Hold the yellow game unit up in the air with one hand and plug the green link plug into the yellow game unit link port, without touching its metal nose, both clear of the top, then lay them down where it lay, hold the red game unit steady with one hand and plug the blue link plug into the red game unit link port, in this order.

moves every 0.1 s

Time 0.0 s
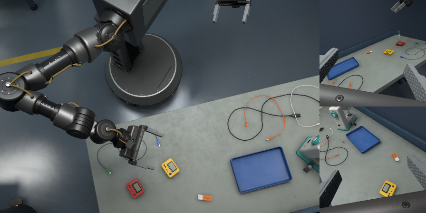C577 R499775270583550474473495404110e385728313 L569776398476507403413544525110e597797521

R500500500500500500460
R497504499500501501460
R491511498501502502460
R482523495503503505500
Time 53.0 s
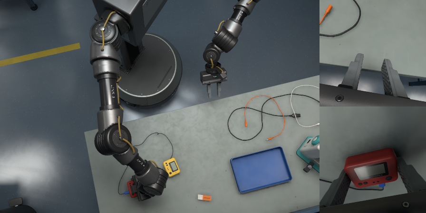C577 R472858235468594489533500405074e460759279 L564841338513570430402500481032e596781435

R501500500500483500500e481500498
R500500500500486500500
R500499500500490500500
R500500500500494500500
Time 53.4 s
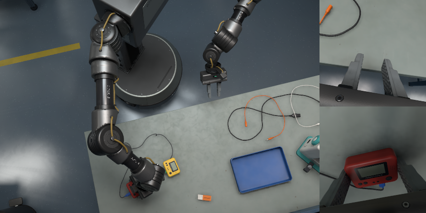C577 R472858234471594482552500414074e454759279 L564840338513570430402499481032e596782435

hold
hold
hold
R500500500500500500530
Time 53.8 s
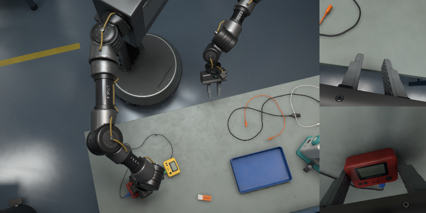C577 R472858234471594481554500416074e453759279 L564841338513570430402499481032e596782435

hold
hold
hold
hold
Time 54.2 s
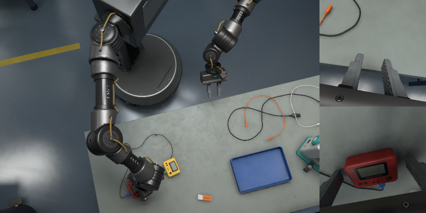C577 R472858234471594481554500416104e453759279 L564841338513570430402499481032e596782435

hold
R500499501
R500495501
R500489500
R500479501
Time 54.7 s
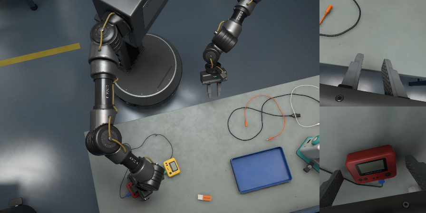C577 R472855234471594481554500416104e452758279 L564841338513570430402499481032e596782435

R500470503
R500463505
R501458507
R500457508
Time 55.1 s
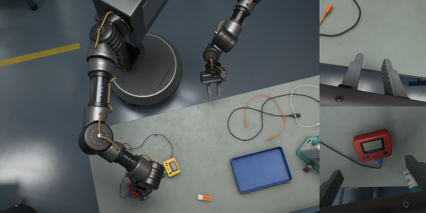C577 R473839237472594481554499416104e447751279 L564841338513570430402499481032e596782435

R500461507e494478503
R500471505e499479503
R500481504e501482503
R500491502
